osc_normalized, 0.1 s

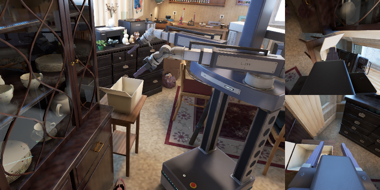R 316 -752 392, 53 -49 -70, -73 -68 -8, 59. L 506 -323 389, 48 -51 -72, 48 -53 70, 0. Camera 1079 676 885, -47 -74 -48, -86 51 5

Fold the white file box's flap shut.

[0.000, 0.000, -0.058, -0.004, -0.005, 0.000, -0.48, -0.001, 0.001, -0.048, -0.023, -0.020, 0.000, 0.99]
